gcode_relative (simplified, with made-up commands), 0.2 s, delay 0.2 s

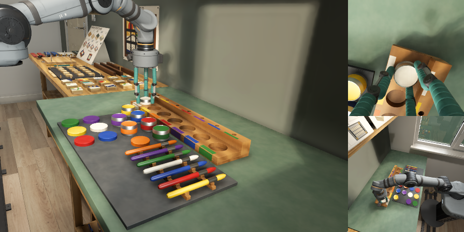R 694 203 842, 3 1 -100, 52 85 2, 50. Base. Camera 183 -732 1158, 54 77 -34, 83 -56 5

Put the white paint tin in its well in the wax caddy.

G91 G1 X0.0 Y0.0 Z0.0 A0.1 B0.5 C0.0 S62.1
